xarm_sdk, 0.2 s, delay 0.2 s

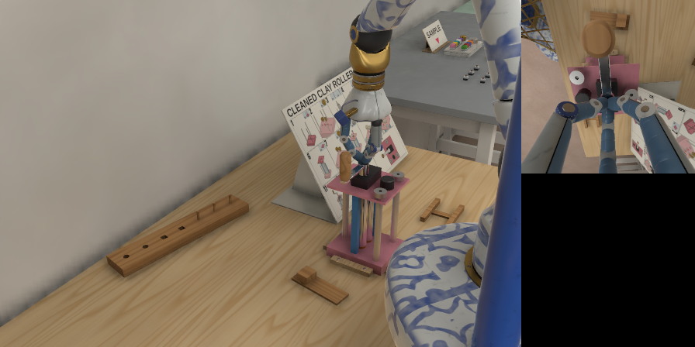R 462 37 243, 1 1 -100, 100 0 1, 0, tips 0 -7 144, 6 3 144, -5 3 144. Base. Camera -447 560 785, 83 -28 -48, -34 -94 -5
arm.set_servo_cartesian([462.3, 37.4, 243.4, 179.7, -0.4, 90.2])
arm.set_gripper_position(0)
arm.move_thumb(0.0, -7.1, 144.2)
arm.move_index(5.9, 3.1, 144.3)
arm.move_middle(-5.4, 3.0, 144.3)
base.move(0.0, 0.0, 0.0)

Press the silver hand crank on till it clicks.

arm.set_servo_cartesian([461.1, 37.2, 242.3, 179.7, -0.5, 90.2])
arm.move_thumb(0.0, 3.3, 138.5)
arm.move_index(-8.3, -4.4, 134.8)
arm.move_middle(8.9, -5.6, 134.7)
base.move(0.1, 0.0, 0.0)
